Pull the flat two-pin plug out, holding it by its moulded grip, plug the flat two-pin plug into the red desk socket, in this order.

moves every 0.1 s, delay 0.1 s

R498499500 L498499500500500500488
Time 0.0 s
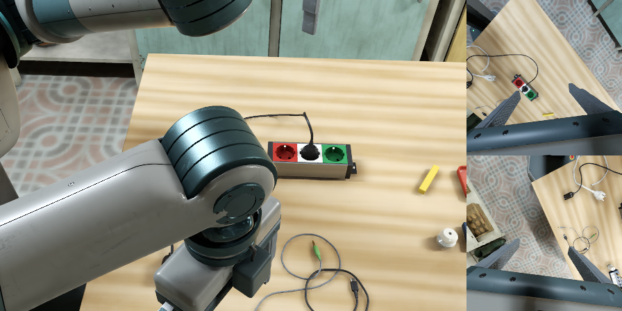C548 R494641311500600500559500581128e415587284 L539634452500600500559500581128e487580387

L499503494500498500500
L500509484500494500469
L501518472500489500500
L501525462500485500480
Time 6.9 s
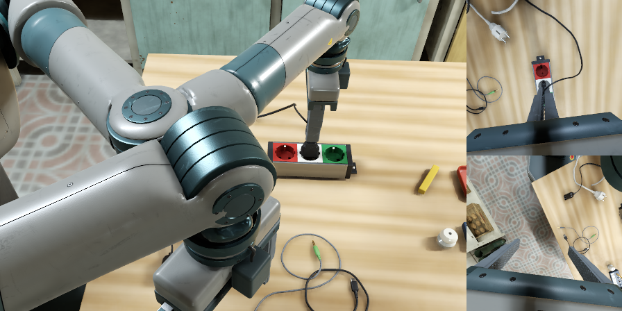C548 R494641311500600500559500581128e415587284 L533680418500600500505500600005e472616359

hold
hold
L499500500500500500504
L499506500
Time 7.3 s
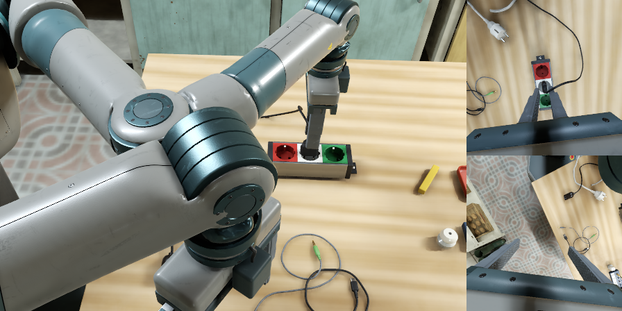C548 R494641311499600500559500581128e415587284 L533681418500600500505500600028e472616359

L499513500e502506501
L499516501
L499513501
L499508501
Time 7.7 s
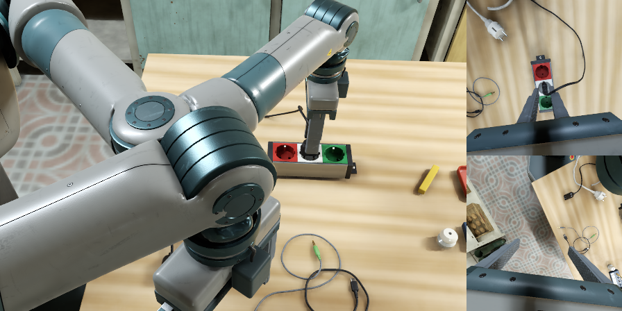C548 R494641311500600500559500581128e415587283 L533686418500600500505500600028e472618359

L499503500
hold
hold
L499499500500500500472
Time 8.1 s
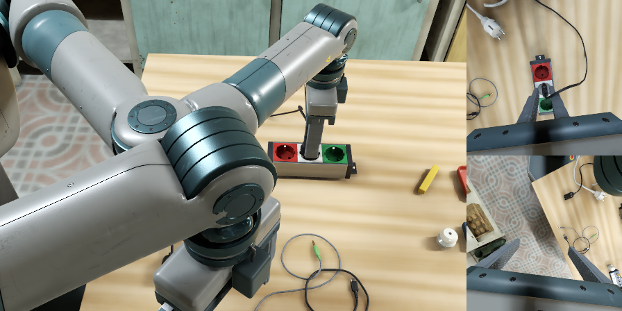C548 R494641311500600500559500581128e415587283 L533687418500600500505500600028e472619359

hold
hold
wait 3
L499494501
L499489501
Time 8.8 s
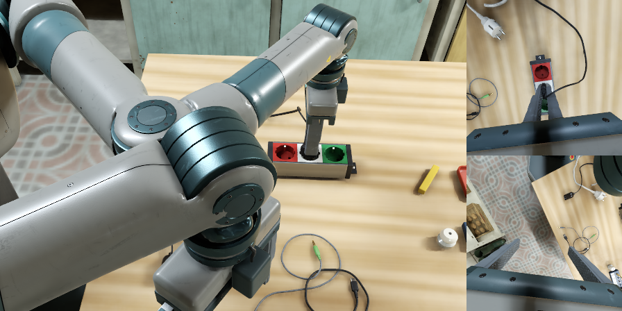C548 R494641311500600500559500581128e415587283 L533687418500600500505500600013e472619359

L499484501
L498483500
L499485500
L499490500
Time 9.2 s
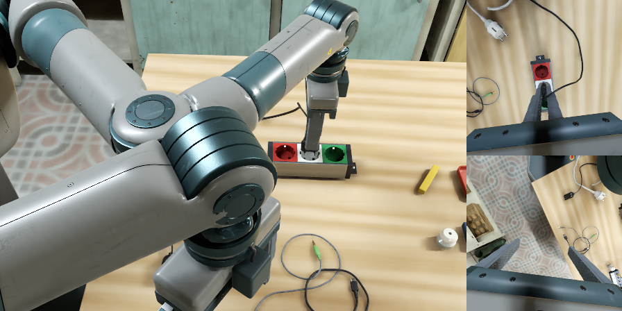C548 R494641311500600500559500581128e415587283 L533683418500600500505500600013e472616359

L499494500
hold
hold
hold
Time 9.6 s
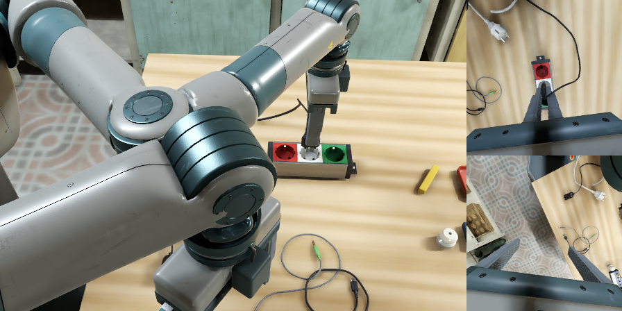C548 R494641311500600500559500581128e415587283 L533681418500600500505500600013e472615359

L492498501500500501500
L485497501500500502500
L479497502500500503500
L477498502500500503500
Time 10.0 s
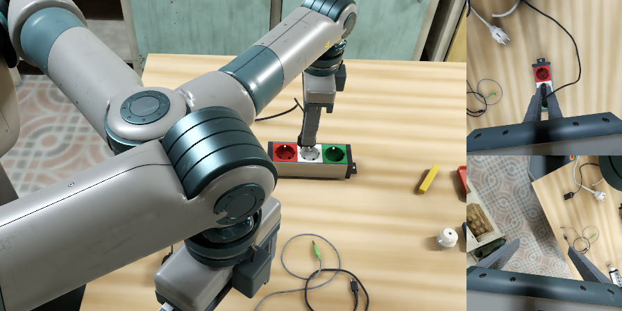C548 R494641311499600500559500581128e415587284 L530680418498600500505500600013e471615358

L477500503500500504500e495516495
Re503503502 L478502502e498543496
L485503501501500503500e499547498
Re502502501 L492502500
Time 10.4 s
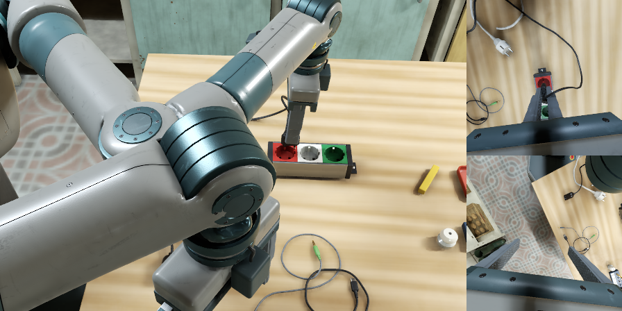C548 R494641311499600500559500581128e415587284 L522681419495600501505499600013e469625357

L497500500500500501500
hold
R499498501 L499498501
hold
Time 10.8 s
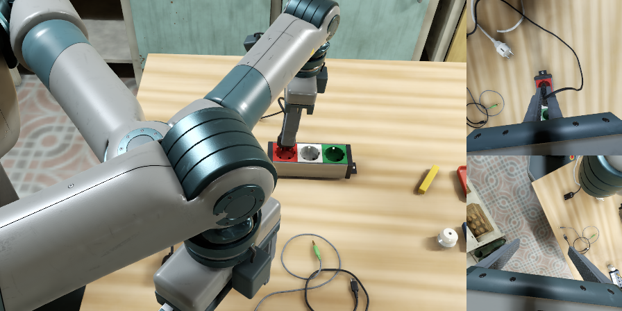C548 R494641311500600500559500581128e415587284 L522681419494600501505499600013e470628357

hold
L500506500
L500511501
L499514501
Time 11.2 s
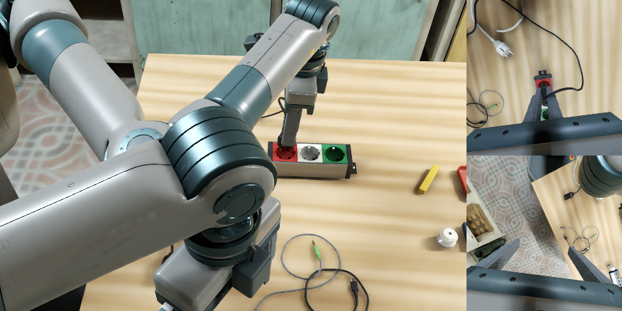C548 R494641311500600500559500581128e415587284 L522683419494600501505499600013e470629357

L499513501
L499510500
L499509500
L499508500
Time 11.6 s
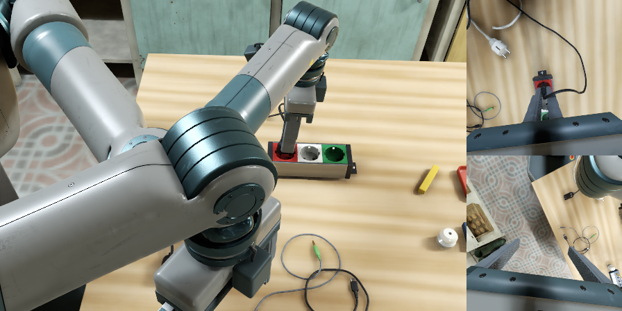C548 R494641311500600500559500581128e415587284 L522687419494600501505500600013e469632357

L499508501
L499506501
hold
hold
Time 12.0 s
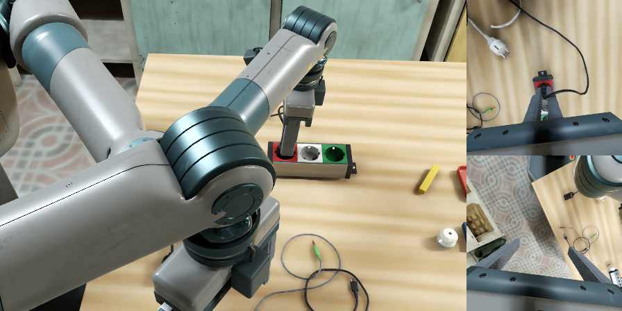C548 R494641311500600500559500581128e415587284 L522689419494600501505500600013e469633357

hold
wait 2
L499500501500500500511
hold
hold
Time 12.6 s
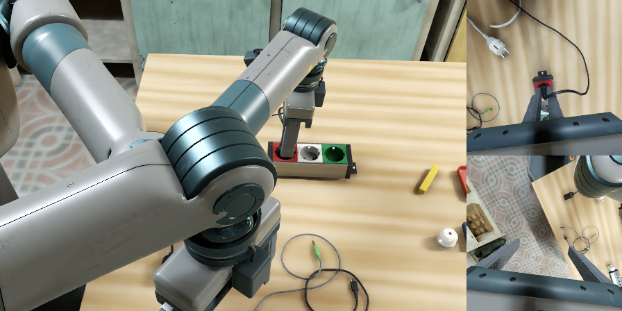C548 R494641311500600500559500581128e415587284 L522690419494600501505500600024e469633357

hold
L499498501500500499500
L498495502500499496500e499527503
L497493500499500493500e497552507
L497495499e497550507
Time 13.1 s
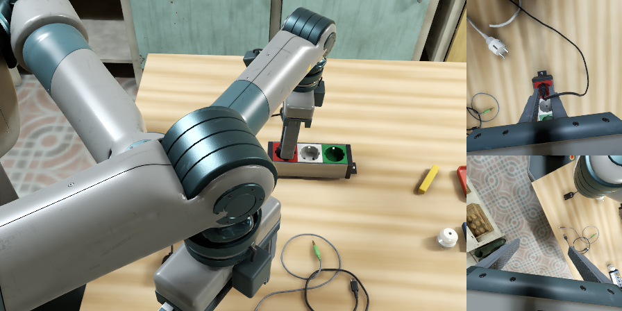C548 R494641311500600500559500581128e415587284 L522689419496600501504499600024e469640358

L498497498e498529505
hold
hold
hold
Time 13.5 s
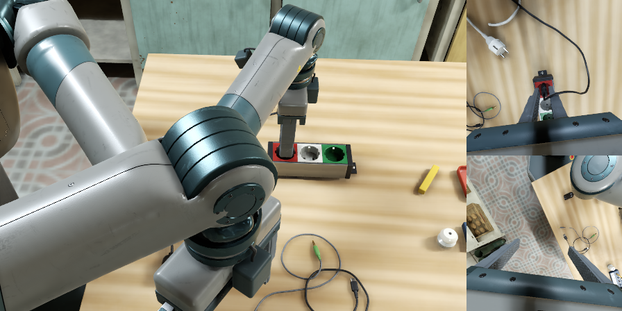C548 R494641311500600500559500581128e415587284 L521688419500600500505500600024e468648359

L499499500500500500476
hold
hold
hold
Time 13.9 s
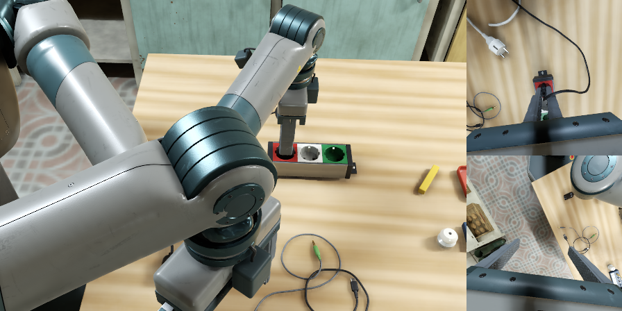C548 R494641311500600500559500581128e415587284 L521688419500600500505500600012e468648359

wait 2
L499504500e498499498
L499510500e497501498
L499514500e496507499
L499517500e497514502
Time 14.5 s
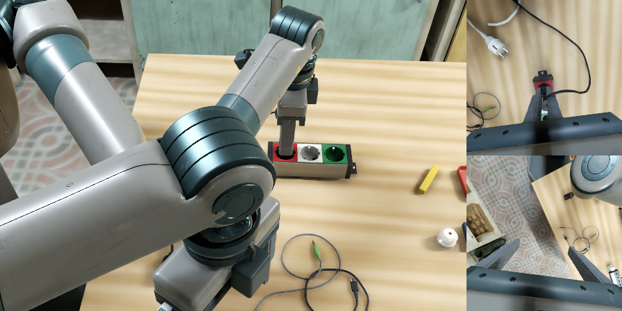C548 R494641311500600500559500581128e415587284 L521689419501600501505499600012e468647358

L499518500e497517503
L499515500
L499515500
hold
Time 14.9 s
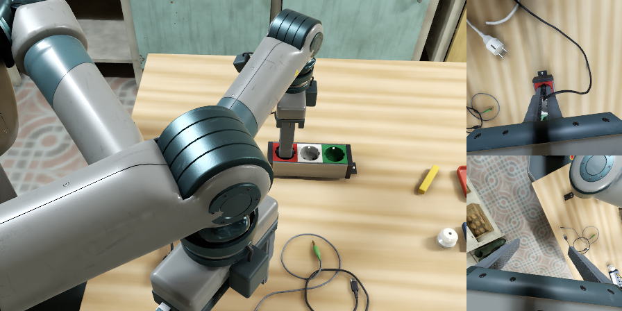C548 R494641311500600500559500581128e415587284 L521690419501600501505499600012e468649359

L499510500e498502499
L499506500e498495497
L499502500e499492497
L499500500e500492498
L499499500
